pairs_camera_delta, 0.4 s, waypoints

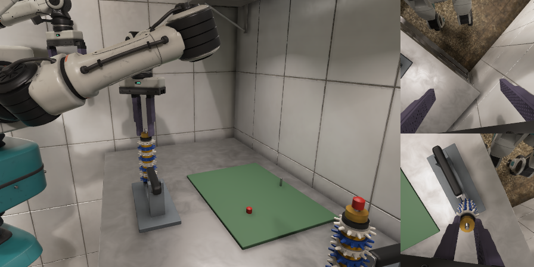R -170 -6 781, 0 96 29, -96 -7 26, 27. L -472 -196 920, 1 96 29, -92 -10 38, 128. Base. Camera 1272, -1 -96 -29

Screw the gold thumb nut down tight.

R: position x=+1 y=+0 z=+0 rotation rx=+0.2 ry=+44.9 rz=+13.3 grip=-4 | L: position x=+0 y=+0 z=+0 | base forward=+0 left=+0 turn_left=+0.0
